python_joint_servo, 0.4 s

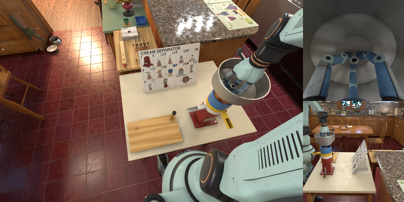R joints 35 -3 124 6 51 84, 288 -197 353, 4 -2 -100, -53 -85 0, 16, tips 0 -15 145, 15 9 144, -14 7 146. Torso joints 283. Base. Camera 35 201 795, 47 -7 -88, -15 -99 0
arm.servo_j([0.609, -0.051, 2.156, 0.099, 0.891, 1.466])
arm.gripper.move(0.016)
arm.move_thumb(0.000, -0.015, 0.145)
arm.move_index(0.015, 0.009, 0.144)
arm.move_middle(-0.014, 0.007, 0.146)
torso.move(0.283)
base.move(0.000, 0.000, 0.000)

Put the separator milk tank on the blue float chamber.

arm.servo_j([0.608, -0.045, 2.189, 0.100, 0.859, 1.465])
arm.move_thumb(-0.001, 0.009, 0.130)
arm.move_index(-0.016, -0.006, 0.121)
arm.move_middle(0.019, -0.011, 0.119)
